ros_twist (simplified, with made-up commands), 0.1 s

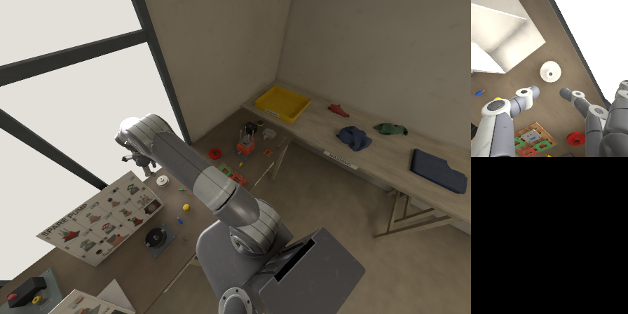R 715 216 969, -1 -1 -100, 92 -40 0, 39, tips 0 -32 176, 30 125 157, 0 30 178, -30 125 157. Base. Camera 1 113 1786, 48 -35 -80, -59 -81 0

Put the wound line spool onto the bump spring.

twist: {linear: {x: 0.013, y: -0.004, z: -0.148}, angular: {x: 0.02, y: 0.03, z: 0.01}}
gripper: {position: 0.039}
thumb: {thumb_x: 0.000, thumb_y: 0.000, thumb_z: 0.000}
index: {index_x: 0.000, index_y: 0.000, index_z: 0.000}
middle: {middle_x: 0.000, middle_y: 0.000, middle_z: 0.000}
ring: {ring_x: 0.000, ring_y: 0.000, ring_z: 0.000}
cmd_vel: {linear: {x: 0.000, y: 0.000}, angular: {z: 0.00}}
